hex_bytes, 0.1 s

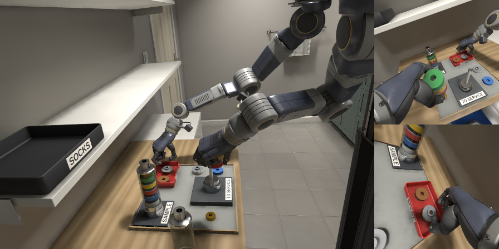R -154 573 922, 0 100 0, -84 0 -54, 21, tips 17 22 107, 17 72 108, 6 44 74, -10 41 66, -21 39 60. L 40 400 633, 5 93 37, 99 0 -14, 41, tips 14 -17 124, 23 -73 125, 6 -74 125, -10 -43 56, -22 -42 51. Base. Camera 632, -4 40 92, 99 10 0

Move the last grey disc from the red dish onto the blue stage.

7FB7FF8147FE8057D9C7B800800800800800800800800800800800800800800800800800800800800800BB3800800800800800800800800800800800800800800800800800800
